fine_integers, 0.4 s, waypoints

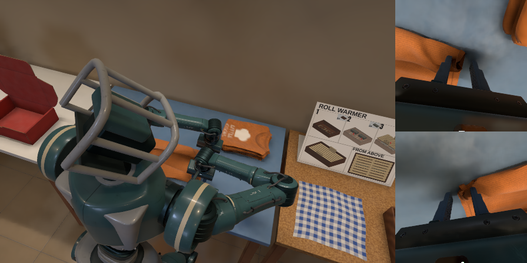R 360 -91 822, 12 13 -98, -18 98 11, 37. L 498 -64 824, 2 11 -99, 18 -98 -10, 37. Base. Camera -228 -337 1808, 62 28 -73, 45 -89 4
36014,-9059,82201,-2657,29941,1829,3714,49754,-6389,82388,-30236,-2657,-507,3733,0,0,0

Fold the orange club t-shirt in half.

36055,-9067,81769,-2650,29928,1815,3709,49758,-6378,81887,-30237,-2660,-512,3732,-4,18,0
